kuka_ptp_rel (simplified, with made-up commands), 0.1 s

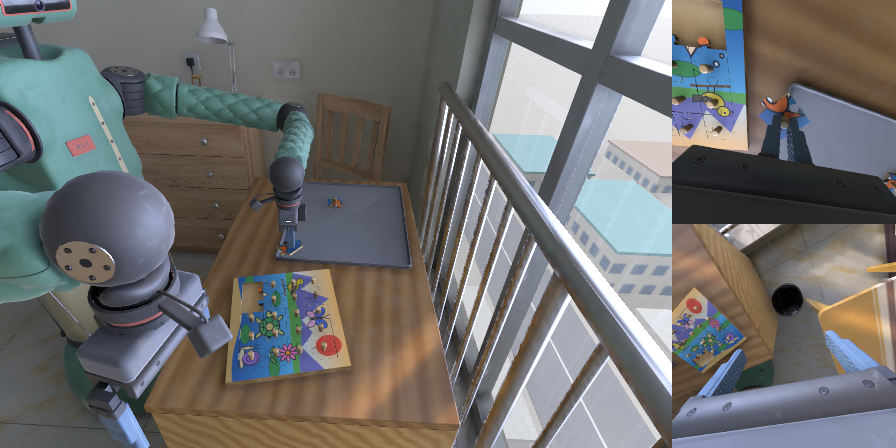R joints 107 63 -95 80 -84 101 -162, 828 -596 324, 0 0 -100, 0 -100 0, 110. L joints 77 28 -81 105 -101 95 92, 726 -7 72, 0 1 -100, -30 95 1, 10. Torso joints 560. Base. Camera 1053 -779 702, -21 80 -56, 96 26 2

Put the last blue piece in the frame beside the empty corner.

L: PTP_REL {A1 0.47, A2 -1.40, A3 -0.68, A4 -0.57, A5 0.17, A6 -0.24, A7 -8.94}
L: GRIP(0.5)
